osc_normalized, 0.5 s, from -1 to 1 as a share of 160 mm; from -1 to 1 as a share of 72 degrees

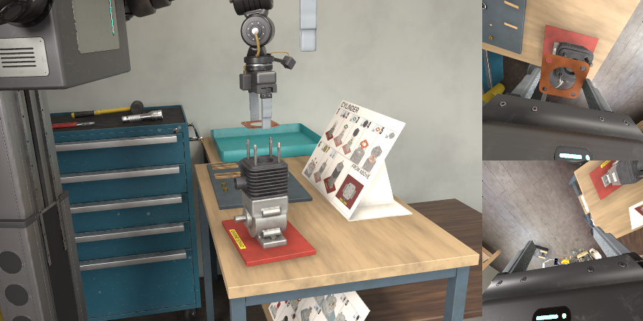R 585 -294 497, 0 0 -100, 0 100 0, 110. L 483 63 304, 0 1 -100, 38 -92 -1, 80. Base. Camera 567 -980 518, -12 95 -29, 99 12 -4

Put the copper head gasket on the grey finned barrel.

[0.000, 0.000, 0.000, 0.000, 0.000, 0.000, -1.00, 0.043, -0.127, -0.131, 0.004, 0.005, 0.001, -0.41, 0.000, 0.000, 0.000]
